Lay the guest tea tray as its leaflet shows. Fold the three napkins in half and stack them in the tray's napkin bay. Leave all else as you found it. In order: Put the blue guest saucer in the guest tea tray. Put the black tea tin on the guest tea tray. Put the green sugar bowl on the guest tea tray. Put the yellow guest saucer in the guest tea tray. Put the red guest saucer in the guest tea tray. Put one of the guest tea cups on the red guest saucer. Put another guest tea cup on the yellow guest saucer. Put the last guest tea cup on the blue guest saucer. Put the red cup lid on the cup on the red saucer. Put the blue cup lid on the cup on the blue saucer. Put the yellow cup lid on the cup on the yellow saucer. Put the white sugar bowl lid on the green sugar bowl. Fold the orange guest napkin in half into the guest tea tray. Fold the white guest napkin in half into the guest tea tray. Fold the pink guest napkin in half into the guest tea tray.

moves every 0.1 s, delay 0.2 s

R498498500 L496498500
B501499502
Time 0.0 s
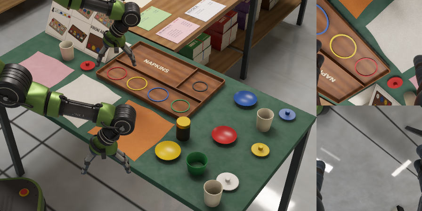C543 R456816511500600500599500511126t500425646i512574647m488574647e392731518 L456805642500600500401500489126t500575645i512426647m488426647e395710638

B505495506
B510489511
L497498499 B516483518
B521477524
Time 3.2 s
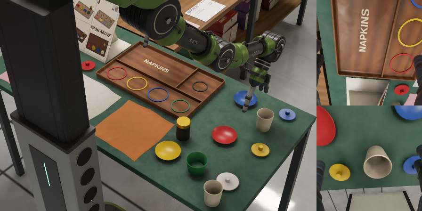C543 R593816600500600500560501580126t500425646i512574647m488574647e543731558 L496805690500600500440500420126t500575645i512426647m488426647e457709643

hold
hold
hold
hold
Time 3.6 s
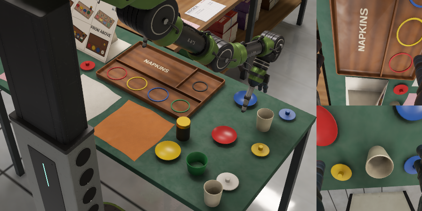C543 R592816600500600500560500580126t500425646i512574647m488574647e543731558 L495805689500600500440500420126t500575645i512426647m488426647e457709643

hold
hold
R498498500500497500500 L496497497500503500500
R499498502500493500500 L495498497500507500500e499507496
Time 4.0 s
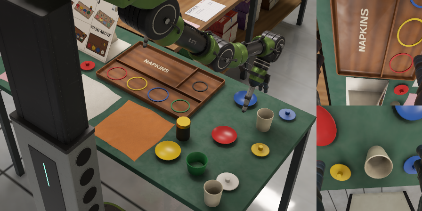C543 R592816600500600500560500580126t500425646i512574647m488574647e543731558 L496805690500600500440500420126t500575645i512426647m488426647e457709643

R499497505500487500500 L495499498500512500500
R500497507500483500500 L494500498500516500500
R499497508500479500500 L494500499500519500500
R499497509500477500500 L493500498500521500500
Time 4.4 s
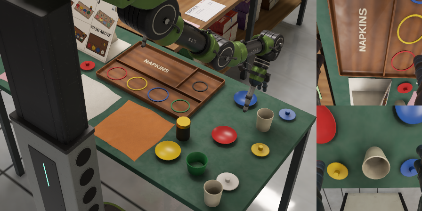C543 R592816601500600500553500585126t500425646i512574647m488574647e543730559 L495805690500600500433500426126t500575645i512426647m488426647e457711642

R499496509500476499500 L493500498500522500500
R499496510500476499500 L492500498501523500500
R499496510500476499500 L493500498501523500500
R499496510500476500500 L492500498501523500500
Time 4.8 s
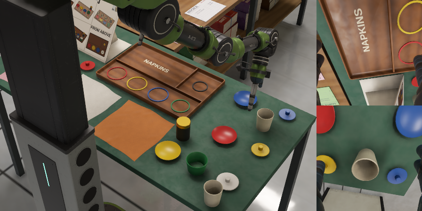C543 R593815605500600500529500596126t500425646i512574647m488574647e542728562 L494806690500600499418500443126t500575645i512426647m488426647e456716639

R500496510500476500500 L492501498500522500500
R500496510500476500500 L490502497500522500500
R500497510500476500500 L487502496500522500500
R499497510500476499500 L484503494501523500500
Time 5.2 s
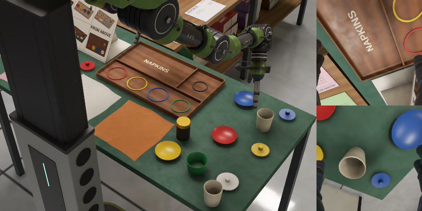C543 R593814608500600500502500600126t500425646i512574647m488574647e540728564 L491806690500600500406500467126t500575645i512426647m488426647e454724634

R499497509500476499500 L483503493501523500500
R499496509500476499500 L482503492500522500500
R500497509500476500500 L482503492500522500500
R500497510500476500500 L482503492500522500500
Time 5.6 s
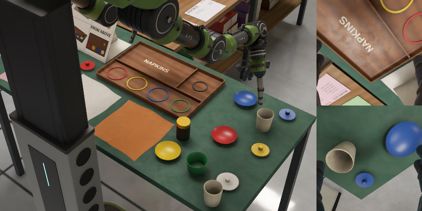C543 R593814612500600500475500597126t500425646i512574647m488574647e537729565 L487808688500600500400500492126t500575645i512426647m488426647e448733627

R500497510500476500500 L482503492501523500500
R500497510500476500500 L482503492501523500500
R500496510501476500500 L482503491500523500500
R500497509501476499500 L482502491500522500500
